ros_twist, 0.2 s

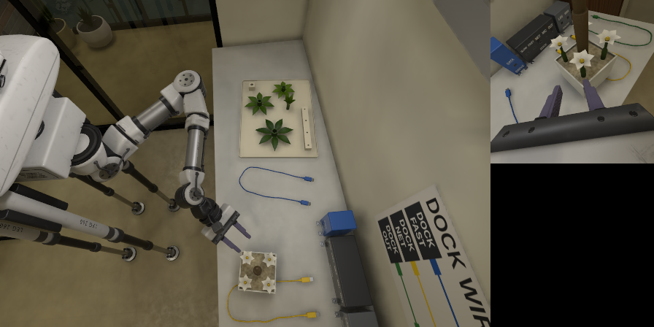R 656 -241 129, 59 -50 -63, -65 -76 0, 41. Base. Camera 704 -344 906, -3 43 -90, 100 -4 -5

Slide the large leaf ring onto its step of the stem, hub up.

twist: {linear: {x: 0.099, y: 0.206, z: -0.025}, angular: {x: 0.04, y: 0.00, z: 0.27}}
gripper: {position: 0.041}
cmd_vel: {linear: {x: 0.000, y: 0.000}, angular: {z: 0.00}}
